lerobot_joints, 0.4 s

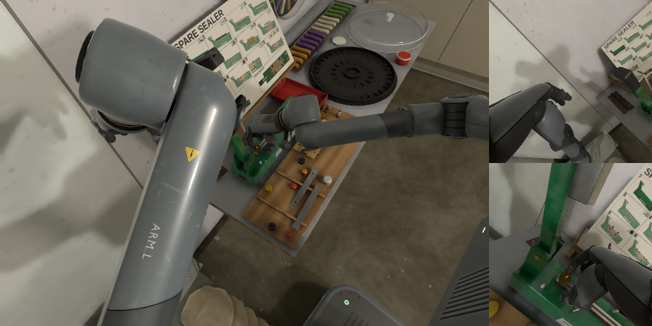R joints 30 41 -47 96 23 -54 45, 632 -146 939, 5 3 -100, 98 19 6, 17, tips 17 24 124, 26 72 126, 6 44 75, -13 40 67. L joints 66 64 -36 118 65 -96 59, 583 167 1312, 0 0 -100, -100 0 0, 96, tips 17 13 122, 29 -106 123, 6 -107 125, -18 -107 121. Torso joints 782. Base. Camera 268 260 1660, 41 -38 -83, -74 -67 -7
{"right_j1.pos": 29.6, "right_j2.pos": 41.2, "right_j3.pos": -47.3, "right_j4.pos": 95.8, "right_j5.pos": 23.2, "right_j6.pos": -54.5, "right_j7.pos": 45.4, "right_grip.pos": 18, "right_thumb_x.pos": 17.1, "right_thumb_y.pos": 24.1, "right_thumb_z.pos": 123.6, "right_index_x.pos": 25.8, "right_index_y.pos": 71.7, "right_index_z.pos": 125.5, "right_middle_x.pos": 5.6, "right_middle_y.pos": 43.8, "right_middle_z.pos": 74.7, "right_ring_x.pos": -13.1, "right_ring_y.pos": 40.3, "right_ring_z.pos": 66.9, "left_j1.pos": 65.7, "left_j2.pos": 63.7, "left_j3.pos": -35.7, "left_j4.pos": 117.6, "left_j5.pos": 65.0, "left_j6.pos": -96.3, "left_j7.pos": 58.7, "left_grip.pos": 100, "left_thumb_x.pos": 16.9, "left_thumb_y.pos": 12.7, "left_thumb_z.pos": 122.0, "left_index_x.pos": 29.1, "left_index_y.pos": -106.0, "left_index_z.pos": 123.5, "left_middle_x.pos": 5.6, "left_middle_y.pos": -106.9, "left_middle_z.pos": 124.6, "left_ring_x.pos": -18.0, "left_ring_y.pos": -107.0, "left_ring_z.pos": 121.0, "t1.pos": 782.3, "forward.pos": 0.0, "left.pos": 0.0, "turn_left.pos": 0.0}

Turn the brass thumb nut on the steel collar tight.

{"right_j1.pos": 32.1, "right_j2.pos": 37.1, "right_j3.pos": -48.5, "right_j4.pos": 92.6, "right_j5.pos": 21.7, "right_j6.pos": -55.8, "right_j7.pos": 46.2, "right_grip.pos": 15, "right_thumb_x.pos": 17.0, "right_thumb_y.pos": 24.8, "right_thumb_z.pos": 123.1, "right_index_x.pos": 25.1, "right_index_y.pos": 68.2, "right_index_z.pos": 124.9, "right_middle_x.pos": 5.6, "right_middle_y.pos": 44.1, "right_middle_z.pos": 74.8, "right_ring_x.pos": -13.1, "right_ring_y.pos": 40.3, "right_ring_z.pos": 67.0, "left_j1.pos": 65.6, "left_j2.pos": 63.8, "left_j3.pos": -35.6, "left_j4.pos": 117.7, "left_j5.pos": 65.1, "left_j6.pos": -96.2, "left_j7.pos": 58.7, "left_grip.pos": 100, "left_thumb_x.pos": 16.9, "left_thumb_y.pos": 12.7, "left_thumb_z.pos": 122.0, "left_index_x.pos": 29.1, "left_index_y.pos": -106.0, "left_index_z.pos": 123.5, "left_middle_x.pos": 5.6, "left_middle_y.pos": -106.9, "left_middle_z.pos": 124.6, "left_ring_x.pos": -18.0, "left_ring_y.pos": -107.0, "left_ring_z.pos": 121.0, "t1.pos": 782.3, "forward.pos": 0.0, "left.pos": 0.0, "turn_left.pos": -0.1}
